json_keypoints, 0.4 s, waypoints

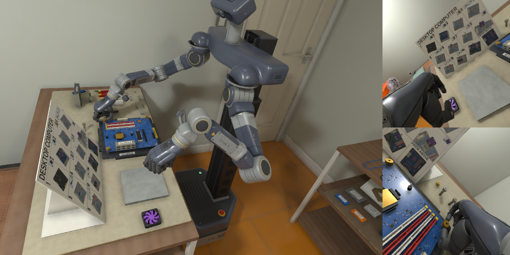R 583 -179 39, 2 0 -100, 97 24 2, 10, tips 18 28 108, 19 62 108, 7 45 63, -10 43 56, -22 42 51. L 433 350 182, 0 0 -100, -100 1 0, 10, tips 18 -29 107, 17 -64 108, 6 -44 74, -10 -40 66, -22 -39 59. Base. Camera 617 903 797, -37 -73 -58, -92 36 14
{"right": {"points": [580.4, -179.9, 158.8, 568.4, -183.0, 38.5, 598.0, -175.7, 39.2], "thumb": [18.5, 28.2, 107.6], "index": [18.6, 62.2, 107.8], "middle": [6.8, 44.9, 62.8], "ring": [-10.3, 42.8, 55.6], "little": [-22.1, 42.1, 50.6]}, "left": {"points": [432.8, 349.8, 301.8, 418.3, 350.0, 181.8, 448.0, 349.8, 181.9], "thumb": [17.8, -29.4, 106.6], "index": [17.5, -64.4, 108.2], "middle": [6.5, -43.8, 74.2], "ring": [-9.9, -39.9, 65.9], "little": [-21.6, -38.8, 59.3]}, "base": [0.0, 0.0, 0.000]}

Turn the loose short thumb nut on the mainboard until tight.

{"right": {"points": [576.1, -167.0, 155.3, 561.9, -170.5, 35.3, 591.3, -163.3, 35.4], "thumb": [17.4, 29.2, 106.5], "index": [18.1, 63.7, 107.7], "middle": [5.8, 44.0, 72.8], "ring": [-10.2, 40.6, 62.8], "little": [-21.2, 39.7, 56.5]}, "left": {"points": [432.8, 349.9, 301.8, 418.1, 350.2, 181.8, 448.0, 349.9, 181.9], "thumb": [17.7, -29.4, 106.6], "index": [17.3, -64.1, 108.1], "middle": [6.5, -43.9, 74.5], "ring": [-10.0, -39.8, 65.6], "little": [-21.4, -38.8, 59.3]}}
